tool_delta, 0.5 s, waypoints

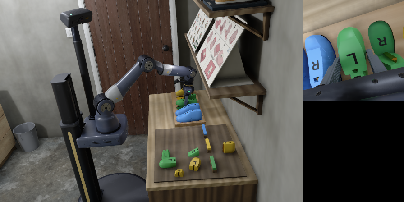R 146 930 1771, -20 98 0, 0 0 100, 57. Base. Camera 1005, -5 45 89, 99 10 0

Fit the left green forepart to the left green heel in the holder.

R494500533500500500490 B500500500
